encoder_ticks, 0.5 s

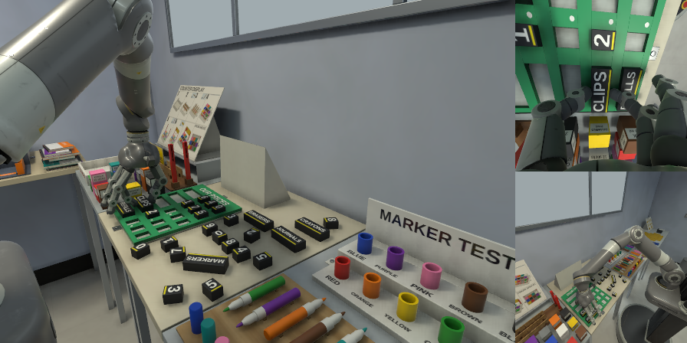R joints -15 50 45 88 -52 70 -125, 477 439 892, -8 2 -100, -99 12 8, 29, tips 0 -28 175, 30 95 176, 0 24 177, -30 100 175. Torso joints 728. Base. Camera 152 -437 1253, 64 70 -32, 73 -68 -3
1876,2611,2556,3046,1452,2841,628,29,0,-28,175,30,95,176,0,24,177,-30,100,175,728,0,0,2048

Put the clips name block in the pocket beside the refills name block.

1876,2609,2556,3044,1453,2845,625,37,0,-32,176,30,95,176,0,27,177,-30,99,175,728,0,0,2048
